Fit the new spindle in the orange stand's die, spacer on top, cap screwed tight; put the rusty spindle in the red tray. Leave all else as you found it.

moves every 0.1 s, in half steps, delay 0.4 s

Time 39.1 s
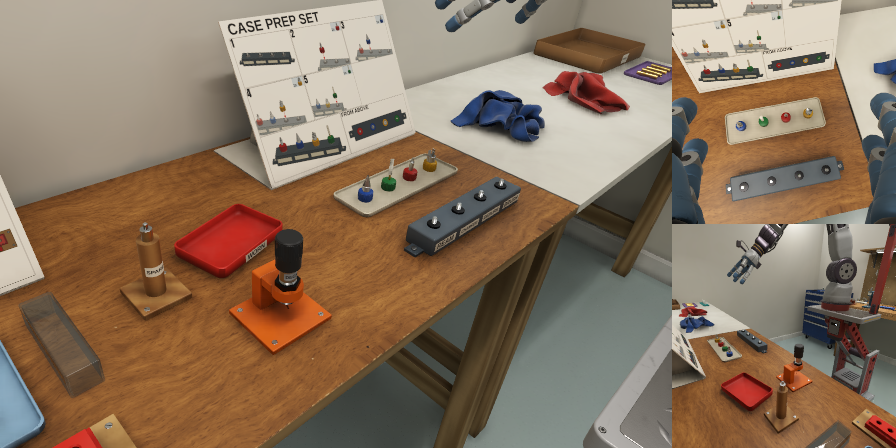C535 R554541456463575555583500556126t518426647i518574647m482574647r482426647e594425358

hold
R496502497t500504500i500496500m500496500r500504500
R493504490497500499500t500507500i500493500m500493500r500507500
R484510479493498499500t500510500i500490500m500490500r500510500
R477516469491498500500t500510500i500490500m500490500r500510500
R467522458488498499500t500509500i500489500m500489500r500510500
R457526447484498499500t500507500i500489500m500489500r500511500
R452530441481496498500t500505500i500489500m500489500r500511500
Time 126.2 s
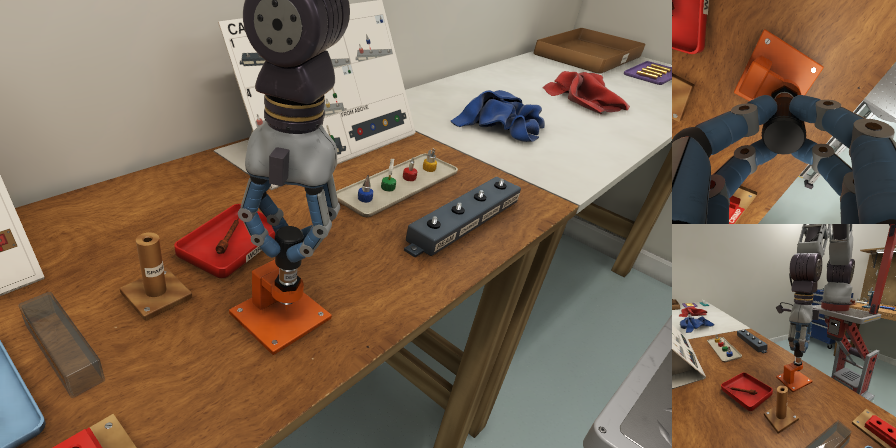C535 R490593376500600500597500476014t519485646i518515645m482514645r482485645e536449356

R500498500502388499500
R500500500502386499500
R500500500502386499500
R501500502502388499500
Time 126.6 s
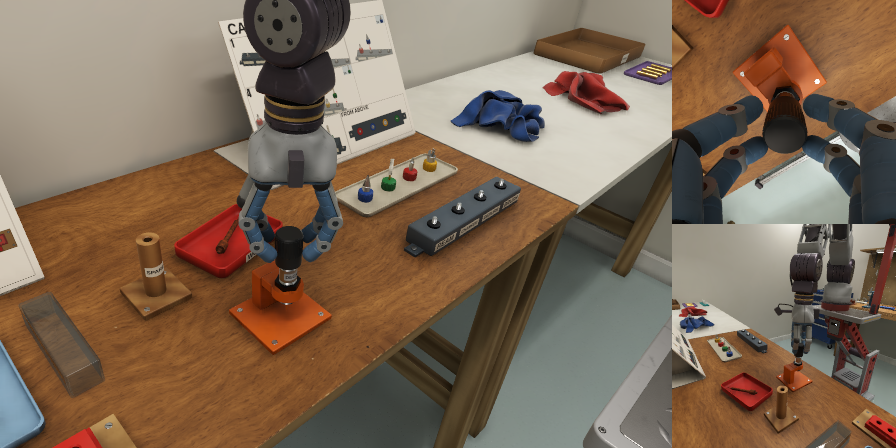C535 R490593375499600500597501524029t518477647i518522647m482523647r482478647e536449356

R500500500500386500500
R500500500500386500500
R500500500500388500500
R500500500502388499500
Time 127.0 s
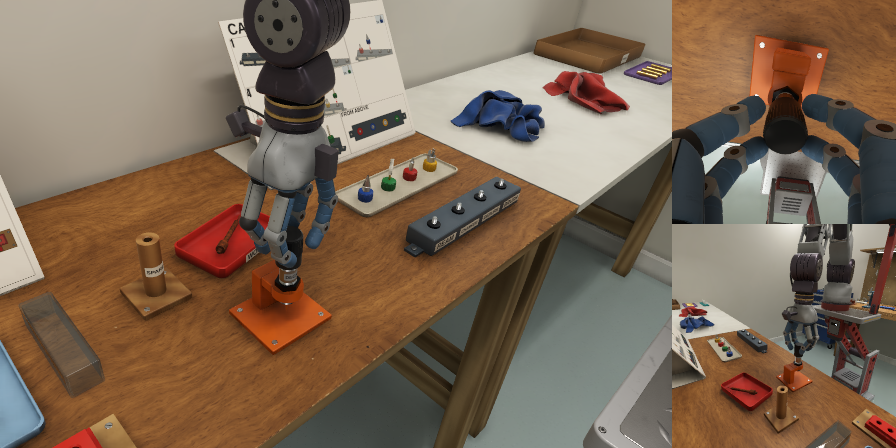C535 R490593375500600500548500588027t518479647i518522647m482521647r482479647e536449356

R498500501502386499500
R500500500500386500500
R500500500500386500500
R500500500502388499500
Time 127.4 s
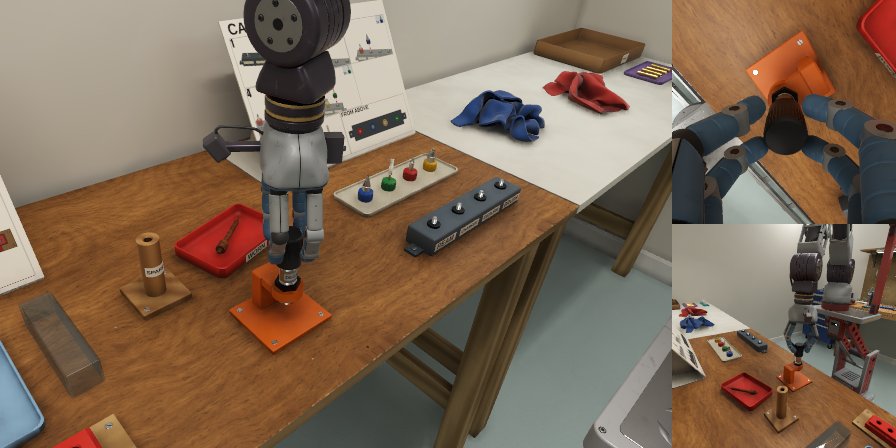C535 R490593375500600500468500595027t518479647i518522647m482521647r482479647e536449356

R500500500502388499500
R500500500500386500500
R500500500500386500500
R500500500502386499500
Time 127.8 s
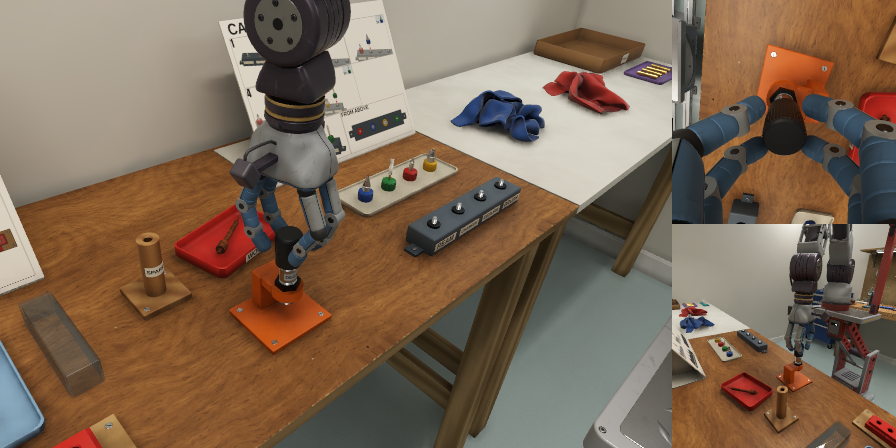C535 R490593375500600500408500540027t518479647i518522647m482521647r482479647e536449356

R500500500502386499500
R500500500500388500500
R500500500500388500500
R500500500502386499500
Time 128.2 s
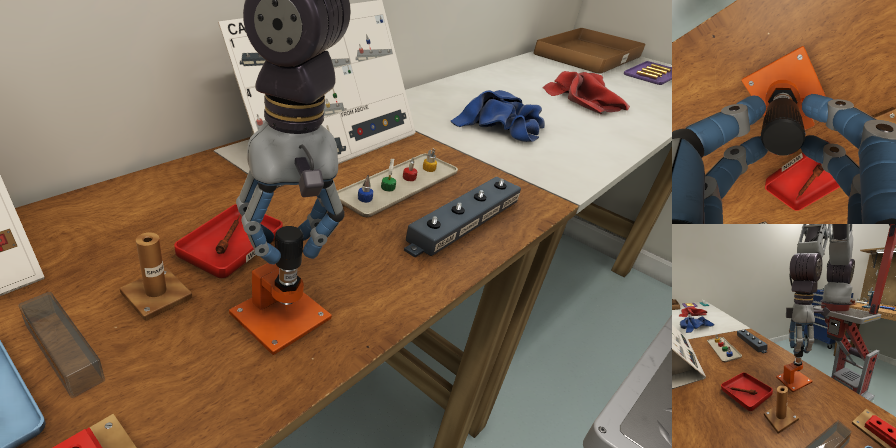C535 R490593375500600500409500459027t518479647i518522647m482521647r482479647e536449356

R500500500502386499500t500503500i500498500m500498500r500502500
R500500500500388500500t500506500i500495500m500495500r500505500
R500500500500388500500i500495500m500495500r500505500
R500500500503386501500t500506500i500495500m500495500r500505500
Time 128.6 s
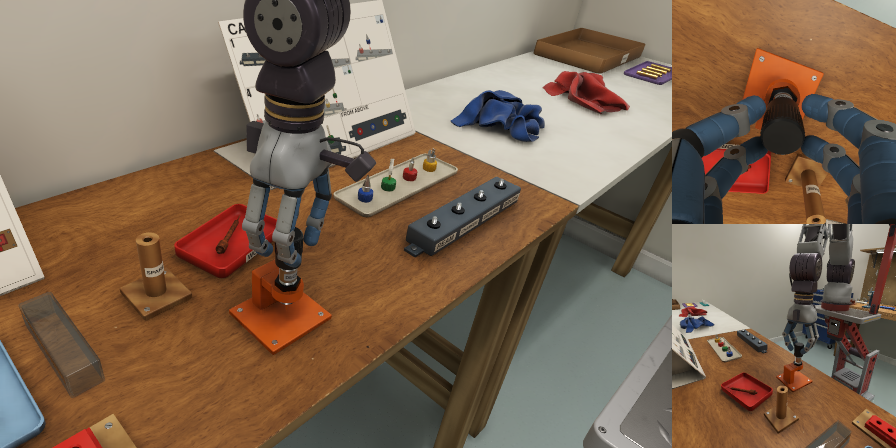C535 R490593375500600500468500405027t518479647i518522647m482521647r482479647e536449356

R500500500503392501500t500506500i500494500m500495500r500505500
R500500500500424500500t500501500i500495500m500495500r500505500
R498500501500458500500i500494500m500495500r500505500
R499500498500482500500i500494500m500495500r500503500
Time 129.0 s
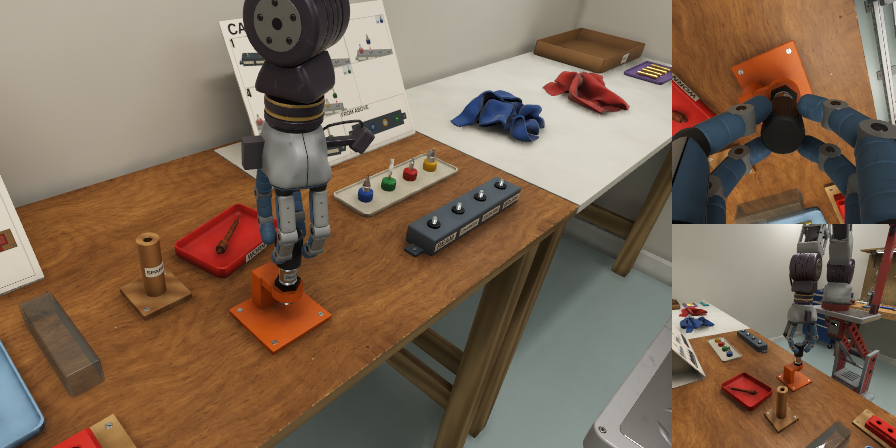C535 R490593375500600500548500412017t518484647i518517647m482517647r482483647e536449356

Rt500506498i500494498m500495498r500505498
R500500500500504500500t500514495i500485493m500487494r500514494
R498500501500512500500t500520491i500477487m500480489r500522488
R498500501500522500500t500519491i500476487m500479489r500523488
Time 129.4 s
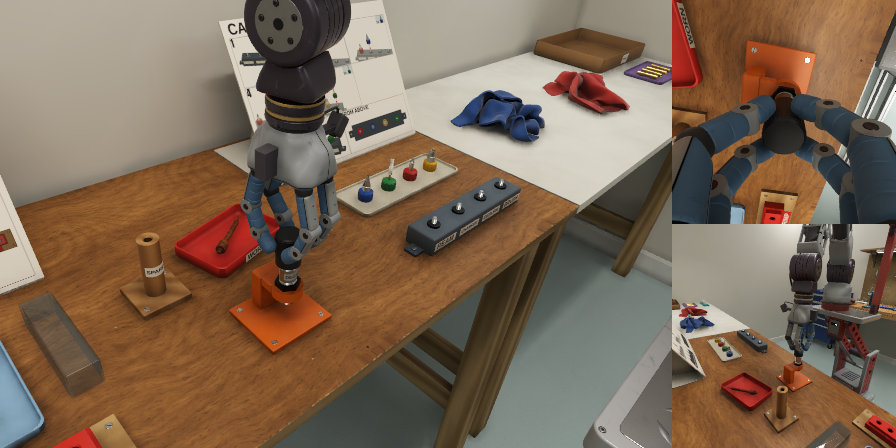C535 R490593376500600500584500445011t519486647i518513647m482513647r482487647e536449356

R500498500500534500500m500480489
R500498500500564500500t498511494i500481490m500485492r500516492
R500498500498594501500t498508496i500484492m500489494r500513494
R500498500498610501500m500489495
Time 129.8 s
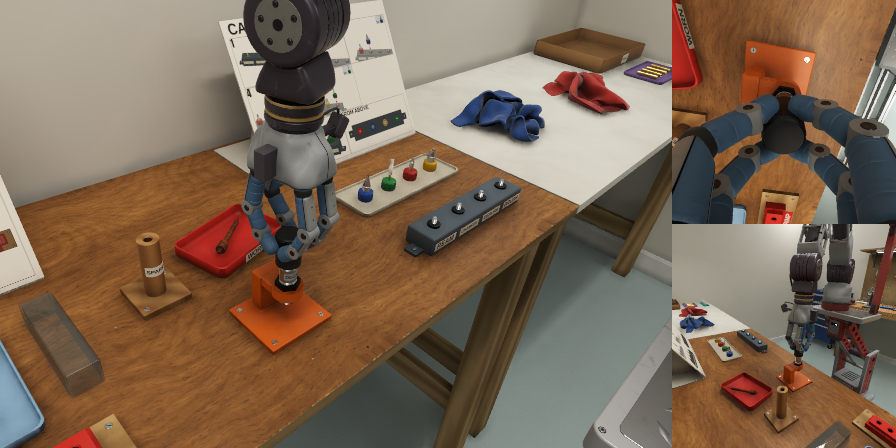C535 R490593375500600500581500441004t520491646i518511646m482508645r482492645e536449356

R500498500500612500500
R500498500500612500500t498509496i500483492m500487494r500514493
R500498500498614501500i500484493m500489495r500513494
R500498500498614501500i500483492m500487494r500514493
